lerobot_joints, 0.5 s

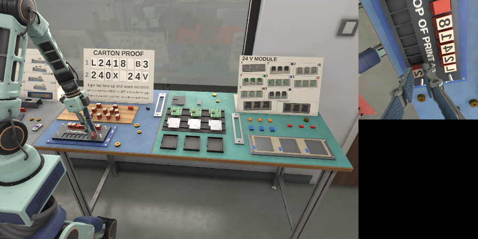R joints 17 27 18 127 -35 40 -60, 372 -73 46, -13 -24 -96, 99 -1 -13, 20. Torso joints 337. Base. Camera -456 -591 746, 80 10 -59, 11 -99 -2
{"j1.pos": 16.7, "j2.pos": 27.2, "j3.pos": 18.0, "j4.pos": 127.0, "j5.pos": -35.4, "j6.pos": 40.4, "j7.pos": -60.2, "grip.pos": 15, "t1.pos": 336.7, "forward.pos": 0.0, "left.pos": 0.0, "turn_left.pos": 0.0}

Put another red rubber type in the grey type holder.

{"j1.pos": 35.5, "j2.pos": 24.3, "j3.pos": 25.1, "j4.pos": 133.0, "j5.pos": -25.2, "j6.pos": 26.6, "j7.pos": -79.8, "grip.pos": 8, "t1.pos": 336.5, "forward.pos": 0.0, "left.pos": -0.1, "turn_left.pos": 0.0}
